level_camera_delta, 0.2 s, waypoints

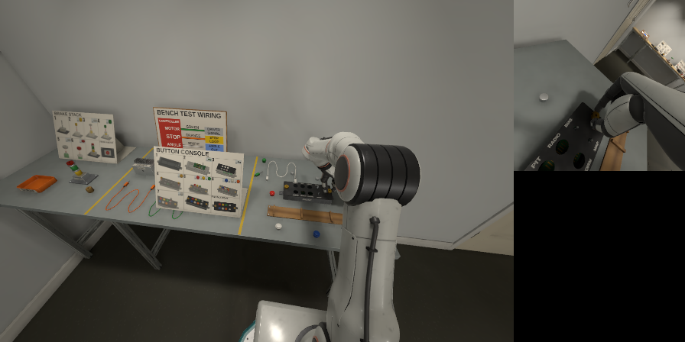R 365 653 611, 2 100 0, 100 -2 4, 7, tips 19 45 177, 24 83 178, 10 64 98, -14 59 89, -31 57 80. Base. Head 8 41. Camera 1578, 0 66 75, 100 0 0

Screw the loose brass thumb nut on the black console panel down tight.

R500499502500499500493t504499499i498502500m500500499r500500499l500500500 B500499500 E499500
